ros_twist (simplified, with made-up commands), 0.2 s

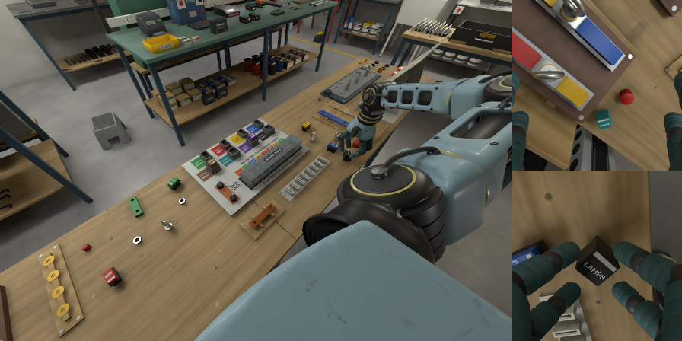R 221 -666 936, 0 0 -100, -98 18 0, 24, tips 19 -20 131, 19 20 131, -19 21 131, -19 -22 131. L 336 397 1084, 0 0 -100, 68 -73 0, 112, tips 19 66 131, 19 -66 131, -19 -66 131, -19 66 131. Base. Head -45 51. Camera 105 -54 1447, 45 -44 -78, -70 -71 0

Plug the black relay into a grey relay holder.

right_twist: {linear: {x: 0.002, y: 0.003, z: -0.038}, angular: {x: 0.00, y: 0.00, z: 0.02}}
right_gripper: {position: 0.015}
right_thumb: {thumb_x: 0.000, thumb_y: 0.021, thumb_z: 0.000}
right_index: {index_x: 0.000, index_y: -0.018, index_z: 0.000}
right_middle: {middle_x: 0.000, middle_y: -0.018, middle_z: 0.000}
right_ring: {ring_x: 0.000, ring_y: 0.015, ring_z: 0.000}
left_twist: {linear: {x: 0.000, y: 0.000, z: 0.000}, angular: {x: 0.00, y: 0.00, z: 0.00}}
left_gripper: {position: 0.112}
left_thumb: {thumb_x: 0.000, thumb_y: 0.000, thumb_z: 0.000}
left_index: {index_x: 0.000, index_y: 0.000, index_z: 0.000}
left_middle: {middle_x: 0.000, middle_y: 0.000, middle_z: 0.000}
left_ring: {ring_x: 0.000, ring_y: 0.000, ring_z: 0.000}
cmd_vel: {linear: {x: 0.000, y: 0.000}, angular: {z: 0.00}}
head: {pan: 0.00, tilt: 0.00}
